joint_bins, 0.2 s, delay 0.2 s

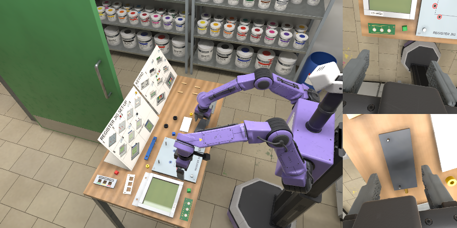R joints 123 -13 10 70 15 -61 -52, 593 -93 66, 0 0 -100, 100 -6 0, 67. L joints 153 -6 -27 81 44 -92 1, 527 369 316, 0 0 -100, 0 -100 0, 94. Torso joints 791. Base. Camera 346 833 1321, 28 -56 -78, -91 -40 -4

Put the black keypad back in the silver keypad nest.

121 127 127 125 126 134 127 182 129 128 128 129 128 128 128 255 128 128 128 128
